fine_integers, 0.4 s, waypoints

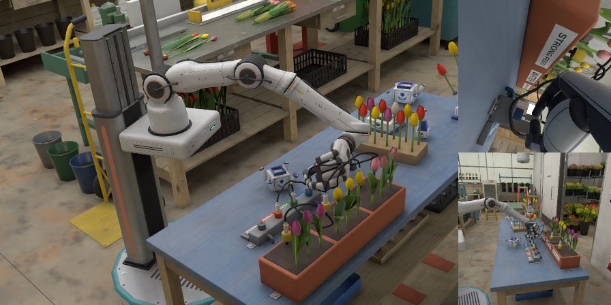R 670 -184 83, -72 -66 -22, 65 -75 12, 0, tips 23 52 153, 26 78 156, 10 64 89, -15 61 80, -31 59 72. Base. Camera 1178 -1551 997, -43 77 -47, 89 44 -11
66995,-18414,8322,20139,6449,-15349,0,2258,5219,15316,2614,7778,15624,953,6403,8911,-1466,6093,7974,-3116,5932,7239,0,0,0

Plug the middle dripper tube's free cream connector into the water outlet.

66609,-18108,6761,20697,6562,-14950,17,2863,7877,13908,3222,5159,13888,951,6344,8942,-1499,6139,7937,-3053,5928,7248,0,8,1
